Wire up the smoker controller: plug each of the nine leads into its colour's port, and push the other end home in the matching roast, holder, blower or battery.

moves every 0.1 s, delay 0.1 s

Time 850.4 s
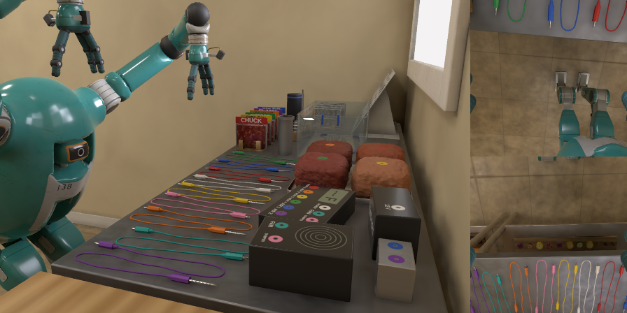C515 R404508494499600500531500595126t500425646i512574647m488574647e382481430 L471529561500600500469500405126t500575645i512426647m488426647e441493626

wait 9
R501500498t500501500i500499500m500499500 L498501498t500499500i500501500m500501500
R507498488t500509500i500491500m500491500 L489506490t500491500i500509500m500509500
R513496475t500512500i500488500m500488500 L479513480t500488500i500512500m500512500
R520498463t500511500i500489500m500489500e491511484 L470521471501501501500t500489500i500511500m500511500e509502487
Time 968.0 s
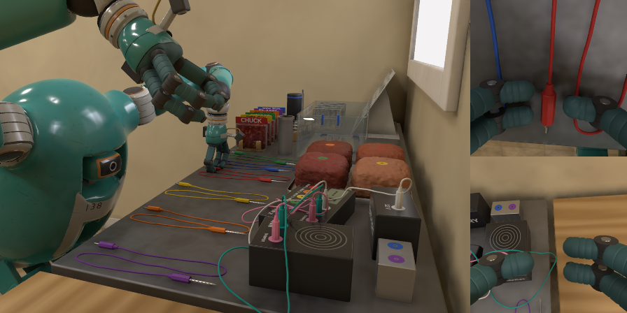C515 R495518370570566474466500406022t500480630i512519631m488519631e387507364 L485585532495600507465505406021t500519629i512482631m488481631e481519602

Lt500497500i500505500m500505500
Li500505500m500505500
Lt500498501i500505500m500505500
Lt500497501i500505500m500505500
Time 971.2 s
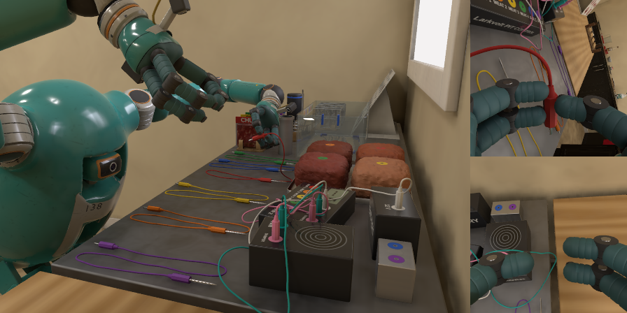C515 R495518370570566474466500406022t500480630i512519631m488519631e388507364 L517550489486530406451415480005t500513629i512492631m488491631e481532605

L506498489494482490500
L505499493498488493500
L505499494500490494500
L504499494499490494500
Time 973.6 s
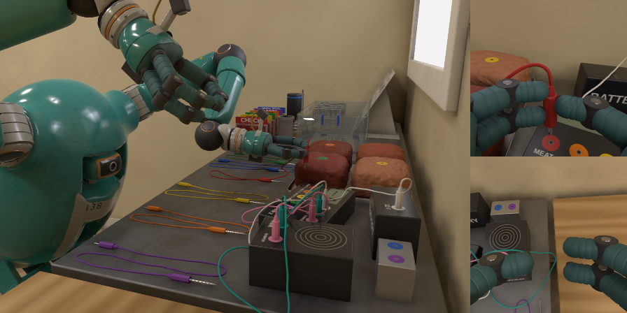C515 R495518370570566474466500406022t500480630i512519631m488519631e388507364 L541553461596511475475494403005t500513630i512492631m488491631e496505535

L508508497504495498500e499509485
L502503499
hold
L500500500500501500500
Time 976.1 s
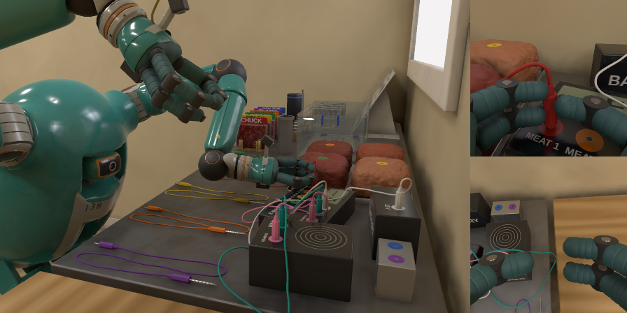C515 R495518370570566474466500406022t500480630i512519631m488519631e388507364 L545566458599507487487505401005t500513630i512491631m488491631e496515523

Lt500495497i500505497m500505497
hold
L500508500501501501500t500494497i500505497m500506497
L500502500501501500500
L500501500t500493496i500506497m500507497
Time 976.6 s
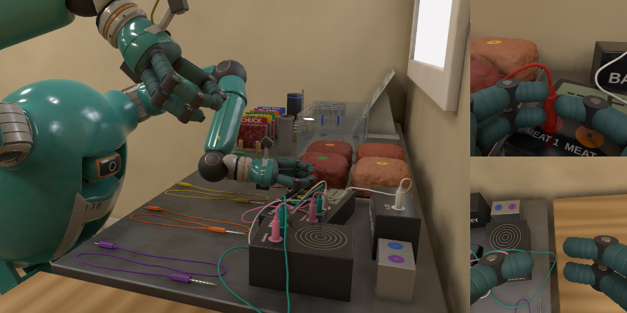C515 R495518370570566474466500406022t500480630i512519631m488519631e388507364 L545567458599507487487505401005t500513630i512492631m488491631e496515523

hold
Lt500492495i500507496m500507496
hold
Lt500491495i500507496m500508496
Lt500494496i500503497m500504497
Lt500501499i500495499m500496499
Lt500507501i500489500m500491500
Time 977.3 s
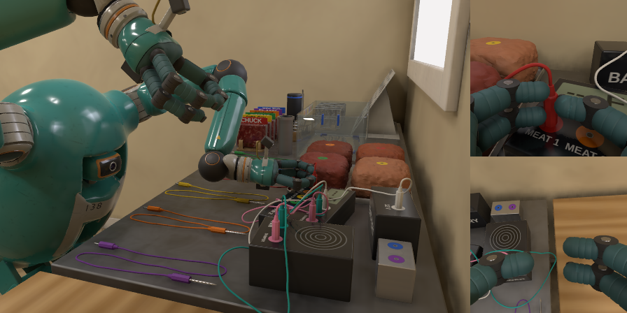C515 R495518370570566474466500406022t500480630i512519631m488519631e388507364 L545567458599507487486505401004t500513630i512492631m488491631e496515523

Lt500508501i500488500m500490500
L500500500t500507500m500492500
Lt500503500i500496501m500496500
Lt500500499i500499500
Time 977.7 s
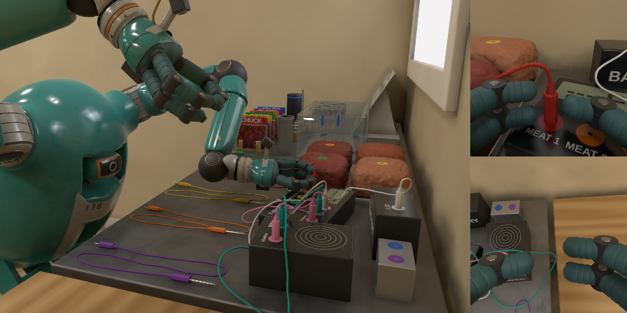C515 R495518370570566474466500406022t500480630i512519631m488519631e388507364 L545567458599508487486505401021t500520630i512482630m488482631e496515523

L499499500
L492497501
L484493503
L476483504
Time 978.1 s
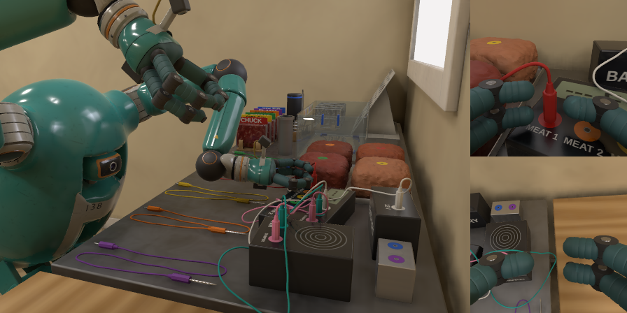C515 R495518370570566474466500406022t500480630i512519631m488519631e388507364 L542566458599507486486505401022t500520629i512481630m488481631e496515523

L471474505
L474475508498498501500
L480481511495497503500
L487490515490494507500
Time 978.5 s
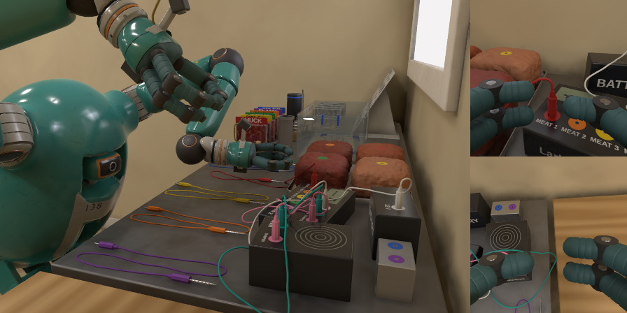C515 R495518370570566474466500406022t500480630i512519631m488519631e388507364 L532557460599508487487504401022t500520629i512481630m488481631e494508525

L492498519485490511500
L495503519482487513500e506504514
L497505517480486514500e500494509
L498505515480486514500e496486508
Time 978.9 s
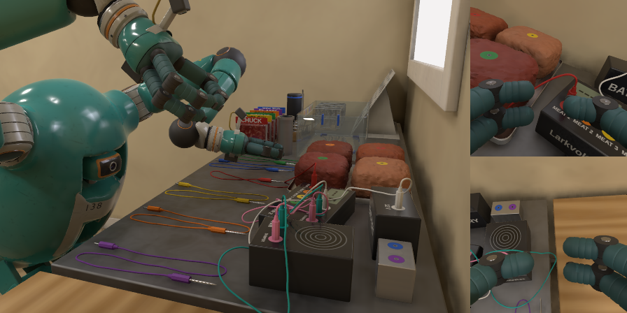C515 R495518370570566474466500406022t500480630i512519631m488519631e387507364 L527556469597524499504478402022t500520629i512481630m488481631e496507531

L498504514480486513500e498491510
L498504513480485512500e500495511
L499505513480484512500e499494510
L499505512481484512500
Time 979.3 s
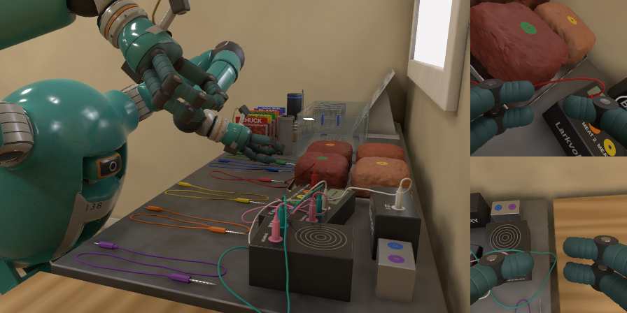C515 R495518370570566474466500406022t500480630i512519631m488519631e387507364 L526558476590543509531453418022t500520629i512481630m488481631e495503535

L498504511481483511500
L499505512481483511500
L499504512481482511500
L499504512482482510500
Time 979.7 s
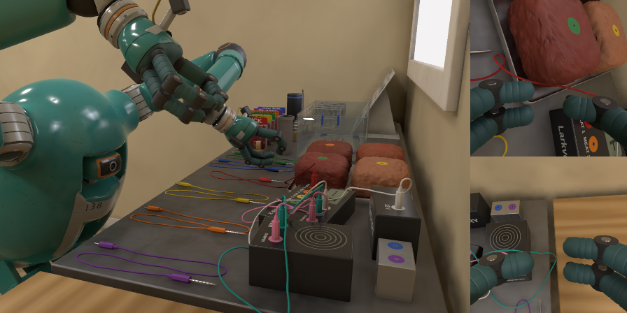C515 R495518370570566474466500406022t500480630i512519631m488519631e387507364 L525561481577562515559440446022t500520629i512481630m488481631e496504542

L499504511482481509500
L499505512482481510500
L500504512483480510500
L499504512484480509500
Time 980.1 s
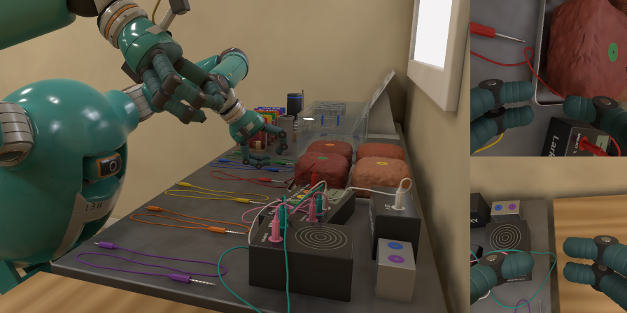C515 R495518369570566474466500406022t500480630i512519631m488519631e387507364 L524563486564575516577439478022t500520629i512481630m488481631e498507550

L499505512484480509500e500503519
L499505513484479509500
L499505513485478509500
L498505513486478509500
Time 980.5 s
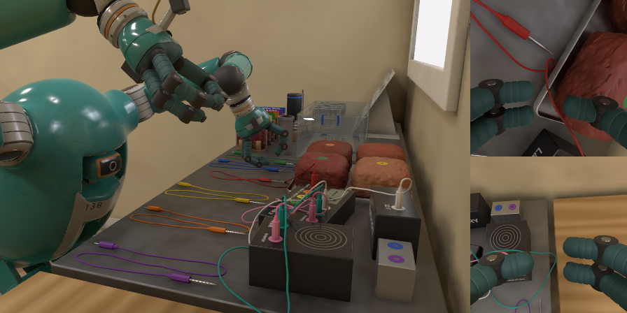C515 R495518370570566474466500406022t500480630i512519631m488519631e387507364 L523565492546588513585452524022t500520629i512481630m488481631e498509558

L498505513486478509500
L498506514486478509500
L498506515486478509500
L497507516487478510500
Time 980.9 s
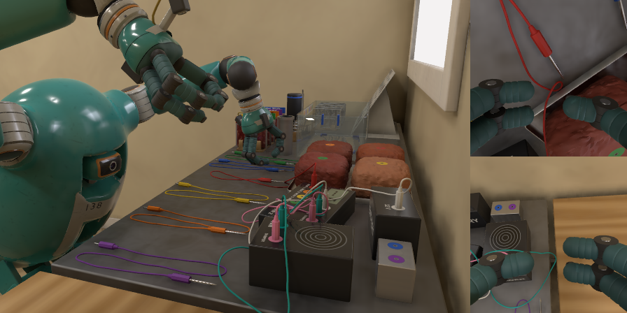C515 R495518370570566474466500406022t500480630i512519631m488519631e387507364 L522568498530595506575473560022t500520629i512481630m488481631e498513568

L497508516488478510500
L497511516489479509500
L498513514490480508500
L498515509492484507500
